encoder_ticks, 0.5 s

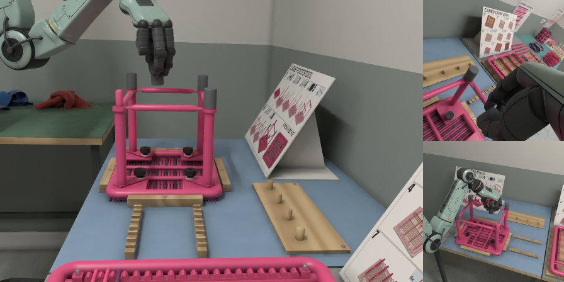R joints 13 7 126 -26 -104 36, 523 -171 283, 5 2 -100, 50 -87 0, 17, tips 19 37 148, 30 72 150, 7 74 150, -13 52 68. Torso joints 787. Base. Camera 633 -1097 372, 2 96 -27, 100 -1 3
2191,2132,3485,1757,870,2455,17,19,37,148,30,72,150,7,74,150,-13,52,68,787,0,0,2048

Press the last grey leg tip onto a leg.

2357,2105,3579,1840,845,2275,2,24,72,133,27,54,143,7,56,142,-13,52,68,787,0,0,2048
